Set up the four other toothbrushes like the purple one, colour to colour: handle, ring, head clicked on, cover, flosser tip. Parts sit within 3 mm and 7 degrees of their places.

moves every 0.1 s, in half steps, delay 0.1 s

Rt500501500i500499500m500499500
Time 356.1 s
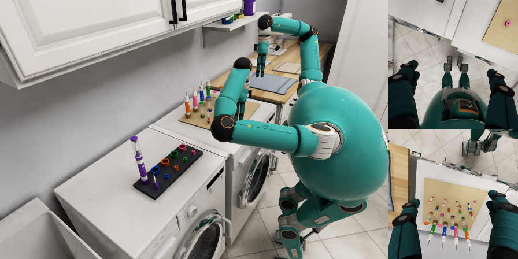C534 R579619559501600500469500405126t500425646i512574647m488574647e644584585 L539643479500600499530501595126t500575645i512426647m488426647e514613415

Rt500509500i500491500m500491500 L501500492e501494489
R500498500t500512500i500488500m500488500 L502500480e505480471
Rt500511499i500489499m500489499 L506500457e509470444
Rt500508499i500490499m500490499 L510500430e511482422
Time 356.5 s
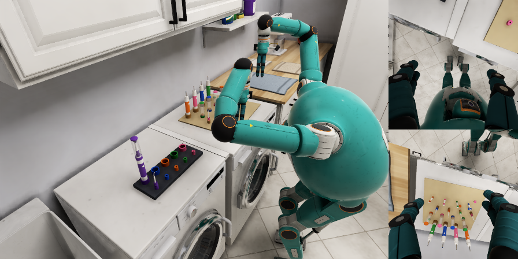C534 R579619560501600500469500405111t500435646i512563647m488563647e644584585 L539643476500600499530501595126t500575645i512426647m488426647e514611412

Rt500506500i500489500m500489500 L511498412e515492408
Rt500506500i500488500m500488500 L512502400e520504401
R500498500t500506500i500488500m500488500 L514500396e529506396
Rt500507500i500488500m500488500 L514500396e541504392
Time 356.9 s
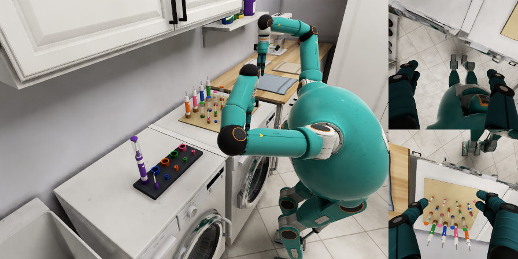C534 R579618559501600500469500405086t500445646i512548647m488548647e644584585 L542643452500600500530500595126t500575645i512426647m488426647e520609386

Rt500508500i500488500m500488500 L514500396e556500391
Rt500509500i500488500m500488500 L514500396497500500500e571500384
Rt500509500i500488500m500488500 L514502396e592494385
Rt500509500i500490500m500490500 L514502396
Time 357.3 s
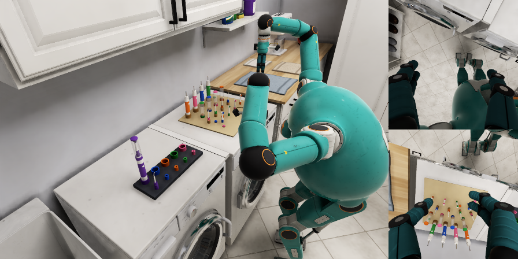C534 R579619560501600500469500405062t500455646i512534647m488534647e644584585 L545643429500600500530500595126t500575645i512426647m488426647e536609360

Rt500509500i500495500m500495500 L513498402
Rt500512500i500496500m500496500 L511500409
Rt500512500i500498500m500498500 L509498428
Rt500503499i500495499m500495499 L507498451
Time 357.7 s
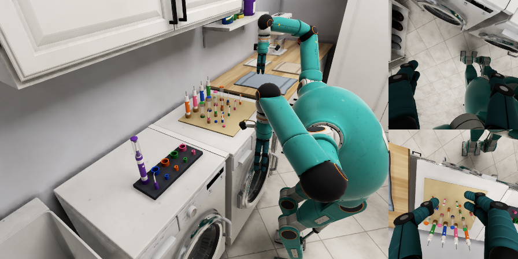C534 R579618559501600500469500405045t500466646i512528647m488528647e644584585 L547643411501600500530500595126t500575645i512426647m488426647e561605343

Rt500508498i500491498m500491498 L503500475
Rt500503500i500498500m500498500
Rt500508499i500497500m500497500
Rt500499501i500505501m500505501
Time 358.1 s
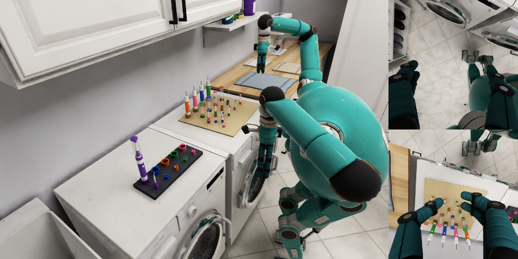C534 R579618560501600500469500405032t500474645i512523646m488523646e644583585 L548642407501600500530500595126t500575645i512426647m488426647e576601340

hold
Rt500497501
R500502503
R501504507498502501500
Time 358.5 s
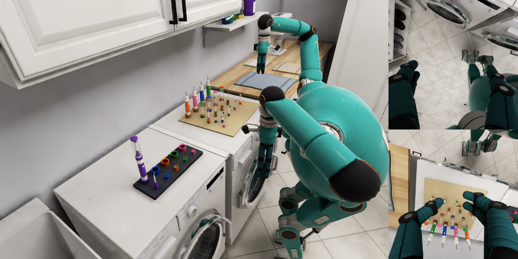C534 R579618560501600500469500405037t500472645i512526646m488526646e644583585 L548642407501600500530500595126t500575645i512426647m488426647e575601340

R501508514500504503500e508510507
R501512520500504503500e512510506
R500514523498504504500e513514510
R500518526497504503500e511520514
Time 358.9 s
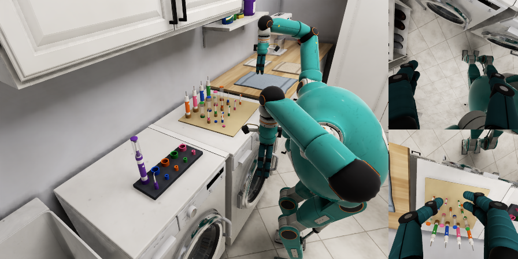C534 R579621563498600499466498406038t500472646i512527646m488527646e646587587 L548642407501600500530500595126t500575645i512426647m488426647e575601340

R500522528497504503500e510524515
R498526530497504503500e509528518
R499528527497504503500e508530519
R495534525497502503500e506532521
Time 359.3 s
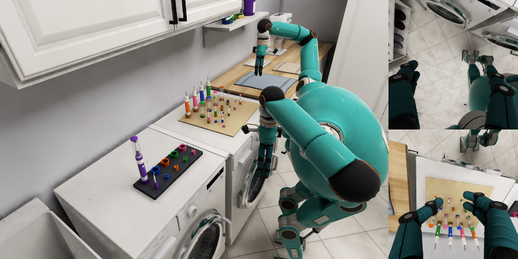C534 R579627569497600496464495407038t500472646i512527646m488527646e648593591 L548642407501600500530500595126t500575645i512426647m488426647e575602340

R492538522497500503500e501532520
R488540517496498501500e496532521
R486542511497496500500e489534522
R483544508500494500500e485532520
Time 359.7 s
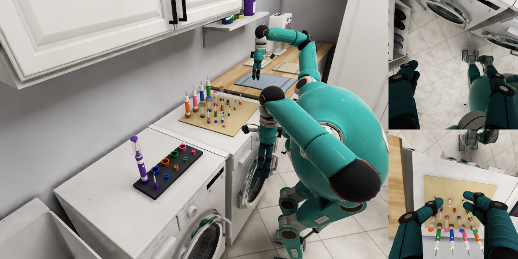C534 R576635573496600493465492407038t500472646i512527646m488527646e647600596 L548642407501600500530500595126t500575645i512426647m488426647e575601340

R481542502500492500500e481530518
R479540496500490500500e475528517
R478538492500490500500
R478534489502488499500
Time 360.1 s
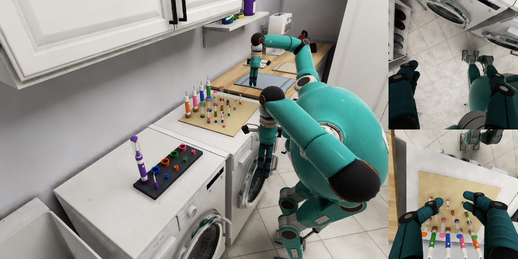C534 R571644572496600493472492404038t500472646i512527646m488527646e642606599 L548642407501600500530500595126t500575645i512426647m488426647e575602340

R481532489503488497500e469516510
R481530487503488497500e472510507
R483524485504488499500e471502503
R486520486504490499500e476500502
